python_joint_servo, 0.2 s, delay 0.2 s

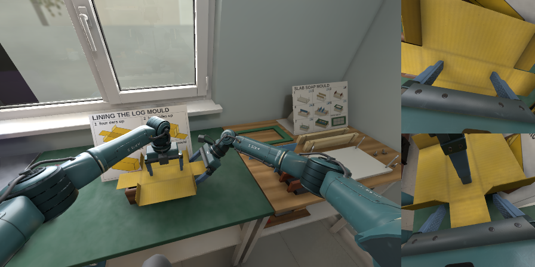R joints 56 31 -67 64 -73 62 -74, 550 -97 893, 1 71 -70, 100 -2 0, 110. L joints 72 3 -79 52 -111 87 48, 560 13 917, 0 0 -100, 0 -100 0, 109. Torso joints 468. Base. Camera 113 -21 1412, 78 -19 -59, -24 -97 0
right.servo_j([0.979, 0.546, -1.177, 1.121, -1.280, 1.081, -1.293])
right.gripper.move(0.110)
left.servo_j([1.250, 0.045, -1.371, 0.907, -1.937, 1.513, 0.839])
left.gripper.move(0.109)
torso.move(0.468)
base.move(0.000, 0.000, 0.000)

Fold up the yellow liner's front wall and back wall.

right.servo_j([1.001, 0.548, -1.182, 1.159, -1.293, 1.079, -1.240])
left.servo_j([1.247, 0.041, -1.377, 0.899, -1.941, 1.512, 0.839])
left.gripper.move(0.110)
